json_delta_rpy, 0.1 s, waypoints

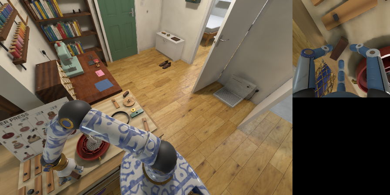R 326 424 51, -6 9 -99, 57 -81 -11, 51, tips 0 -34 147, 29 17 146, -29 17 146. Base. Camera 5 108 854, 55 -36 -75, -55 -83 0

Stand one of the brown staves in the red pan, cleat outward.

{"arm": {"position": {"x": 0.4, "y": 0.4, "z": 30.5}, "thumb": {"thumb_x": 0.0, "thumb_y": -0.2, "thumb_z": 0.1}, "index": {"index_x": 0.4, "index_y": 0.1, "index_z": 0.1}, "middle": {"middle_x": 0.3, "middle_y": 0.0, "middle_z": -0.3}}, "base": {"forward": 0.0, "left": -0.3, "turn_left": 0.0}}
